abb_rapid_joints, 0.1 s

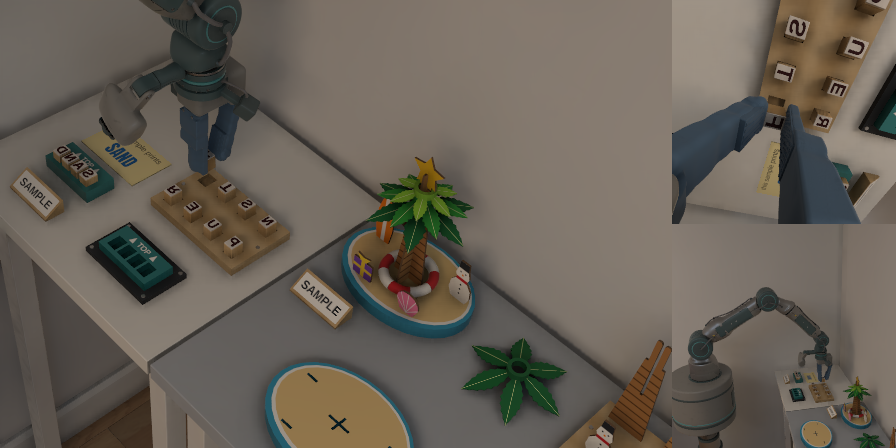R joints -1 54 83 0 42 -87, 670 6 879, 1 0 -100, -100 4 -1, 18. Torso joints 247. Camera -76 -844 1928, 54 44 -71, 69 -72 9
MoveAbsJ [-0.5,54.1,83.3,0.1,42.0,-87.1], vmax, fine, tool0;
g_MoveTo 18.5;
Set_torso [246.8];

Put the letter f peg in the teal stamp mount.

MoveAbsJ [-0.4,52.1,85.6,0.0,41.8,-76.6], vmax, fine, tool0;
g_MoveTo 0.1;
